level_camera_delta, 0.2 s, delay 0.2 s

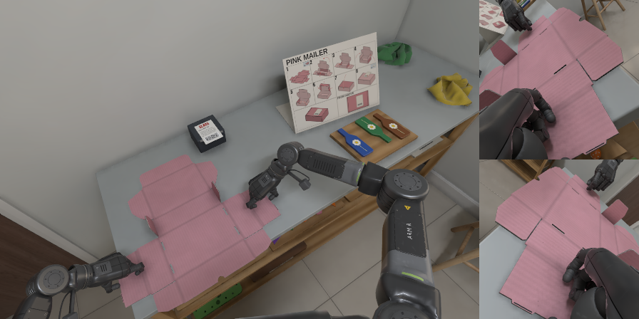R 16 812 439, -5 100 -1, -88 -5 -47, 31, tips 17 14 108, 16 77 108, 6 44 74, -10 40 66, -21 39 59. L -397 812 198, 4 100 3, -84 5 -53, 31, tips 16 -14 108, 16 -77 108, 6 -44 74, -10 -40 66, -22 -39 59. Base. Camera 1561, -6 78 62, 100 8 0

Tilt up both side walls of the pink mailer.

R493474495506500504497t499503499i500500500m500500500r500500500l500500500 L507474504506500504486t500497499i500500500m500500500l500500500 B500500500
